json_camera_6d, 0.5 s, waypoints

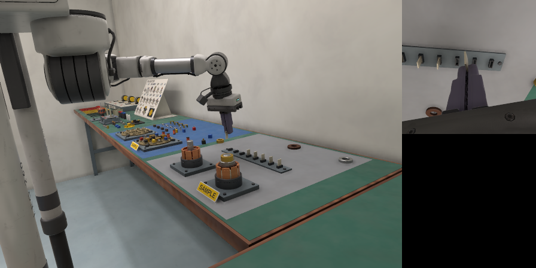R 94 -15 926, 20 91 35, -76 -9 65, 1. Base. Camera 305, -8 -97 -23
{"arm": {"position": [0.094, -0.015, 0.926], "rotation": [-0.622, 0.396, -0.676, -0.758, -0.085, 0.647], "gripper": 0.001}, "base": [0.000, 0.000, 0.000]}

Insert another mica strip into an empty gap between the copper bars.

{"arm": {"position": [-0.006, -0.019, 0.901], "rotation": [-0.042, 0.268, -0.963, -0.995, 0.073, 0.064], "gripper": 0.000}, "base": [0.000, 0.000, 0.000]}
